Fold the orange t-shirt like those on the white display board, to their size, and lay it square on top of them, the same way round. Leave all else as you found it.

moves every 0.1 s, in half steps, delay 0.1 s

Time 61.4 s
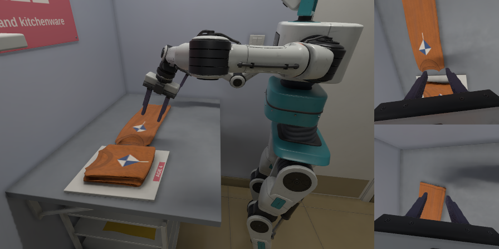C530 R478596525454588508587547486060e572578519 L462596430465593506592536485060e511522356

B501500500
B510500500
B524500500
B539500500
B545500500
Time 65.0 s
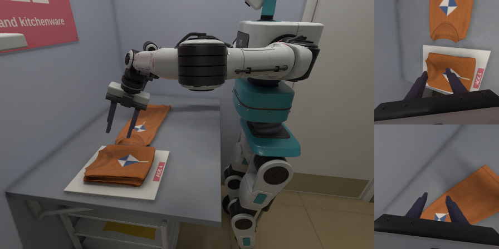C530 R426596483455589491572542556060e517575513 L438596396464593495593536511060e506522339

R500504466522444504500
R502504467523440502500
R502506467526438501500
R503506465527436504500
R506508467527432504500
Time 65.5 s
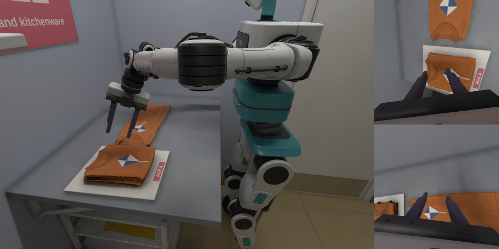C530 R426597473459591488528525593060e513570513 L438596396464593495593536511060e506522339

R507510470528428503500
R507512473528428503500
R506512475528426503500
R508514479528424503500
R508514481528424503500
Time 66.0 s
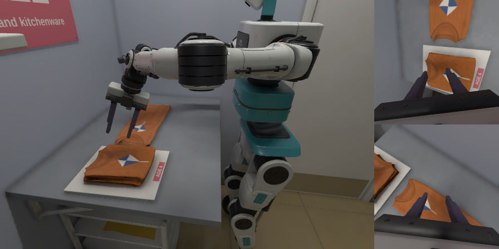C530 R428600466465593486469502595060e510565514 L438596396464593495593536511060e506522339

R509516487528424503500
R510516490526424501500e490476507
R506516495525424503500e489474509
R507516500523426502500e490474507
R507516505524428500500e491474506
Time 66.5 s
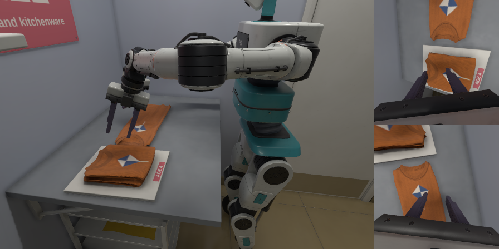C530 R430605463473596488411480542060e507559514 L438596397464593495593536511060e506522339

R504514508523428499500e490474503
R505514511520430500500e491476506
R502514514520432500500e494478505
R503512517518434498500e492478501
R500510517517438497500e495476504
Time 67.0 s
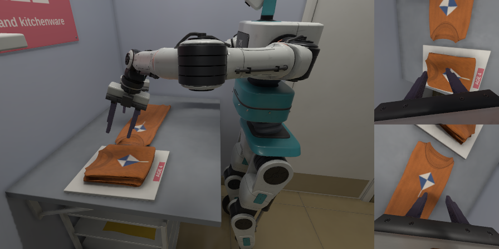C530 R431609466480598493406479475060e504552516 L438596397464593495593536511060e506522339

R498508520516442499500e495480504
R498508523514444498500e497480505
R500506524514446498500e495478507
R496504522511450498500e495480504
R496504522511454498500e498480506
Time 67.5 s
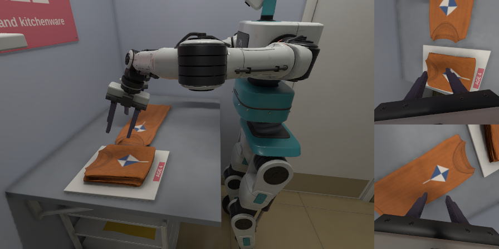C530 R431611472485599497432488428060e503546517 L438596396464593496593536511060e506522339

R495502524510456500500e497482508
R495500524508460499500e498486506
R496500519507466497500e499488502
R497500518507470497500e497486500
R496500517506472499500e499488504
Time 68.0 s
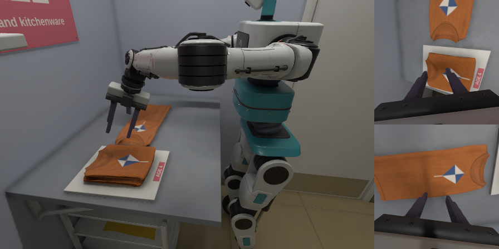C530 R430611477487599500463495407060e502541518 L438596396464593496593536511060e506522339

R496500517506476499500e499492502
R498500513504482498500e498492499
R497498510503486500500
R498498506503488500500
R499500504
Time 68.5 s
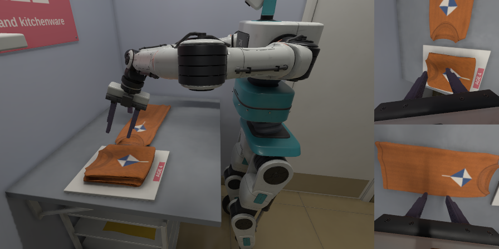C530 R429611481488599502482499402060e502539518 L438596396464593496593536511060e506522339

R499500502500498500500
hold
hold
hold
R500502500 L509500511503494500500
R500504500 L520500524508488499500
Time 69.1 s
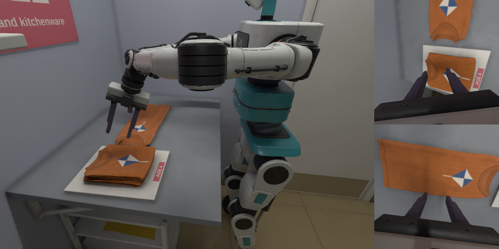C530 R429611481488599502484500401060e502539518 L438596396464593496593536511060e506522339

R500504500 L527500531511484498500
R500504500 L528500533511482498500
R500506500 L530502537512480497500
R500508500 L533502540512478497500
R500508500 L533500546514478498500
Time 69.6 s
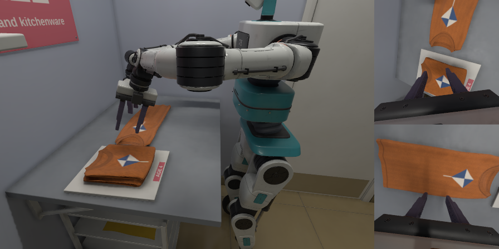C530 R429612482488599502484500401060e502539518 L445596405466594499590533528060e505522341

R500508500 L533500550515476496500
R500508500 L533502550515474496500
R500508500 L532502555517474497500
R500508500 L531502557518472496500
R500508500 L529502560518472496500
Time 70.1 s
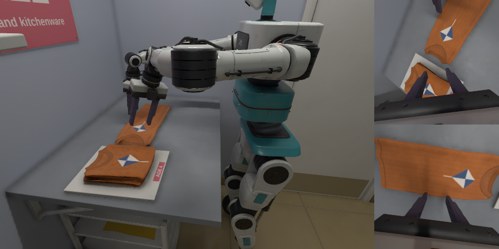C530 R429614482488599502484500401060e502541518 L454596418468595505581525553060e502524345

R500508500 L525502562518472496500
R500508500 L523502563520470497500e486504534
R500508500 L521504564520470497500e486506534
R498508499 L516504563517470497500
R497508500 L513504564514470498500
